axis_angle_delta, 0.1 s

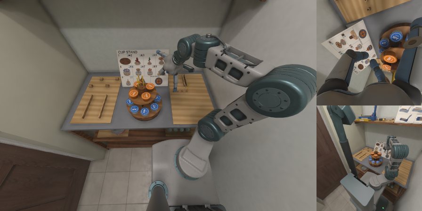R 530 103 300, 48 26 -84, -48 88 0, 11, tips 0 -15 158, 124 0 138, 0 15 158, -124 0 139. Base. Camera 10 162 729, 54 -1 -84, -2 -100 0

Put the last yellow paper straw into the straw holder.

position: 1.8 -4.4 -2.6; rotation: 0.13 -0.05 0.99 0.2; gripper: 1.2; index: 0.0 0.0 0.0; middle: 0.0 0.0 0.0; ring: -0.1 0.0 0.0
